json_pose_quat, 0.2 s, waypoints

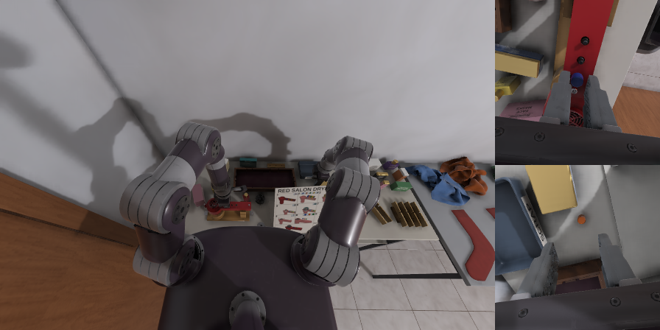R 480 -395 875, 0 0 -100, -99 10 0, 50. L 325 101 923, 0 -1 -100, -100 1 0, 20. Base. Head 0 56. Camera 14 -2 1727, 56 0 -83, 0 -100 0
{"right": {"position": [0.480, -0.395, 0.875], "rotation": [0.000, 0.669, -0.743, -0.001], "gripper": 0.050}, "left": {"position": [0.325, 0.101, 0.923], "rotation": [0.002, 0.704, -0.710, 0.002], "gripper": 0.020}, "base": [0.000, 0.000, 0.000], "head": [-0.001, 0.978]}

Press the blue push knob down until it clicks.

{"left": {"position": [0.325, 0.101, 0.922], "rotation": [0.001, 0.704, -0.710, 0.002], "gripper": 0.000}}
